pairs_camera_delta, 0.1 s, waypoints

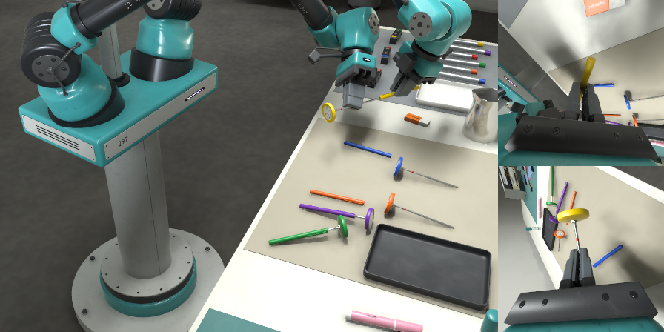R 234 -143 1262, -12 96 -24, -32 19 93, 3. L 353 -179 1299, -34 69 64, 44 72 -54, 8. Camera 750, 1 -80 -59

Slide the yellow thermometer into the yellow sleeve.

R: position x=+2 y=-1 z=+1 rotation rx=+0.1 ry=-0.1 rz=-0.1 grip=-3 | L: position x=+0 y=+0 z=+0 grip=-8
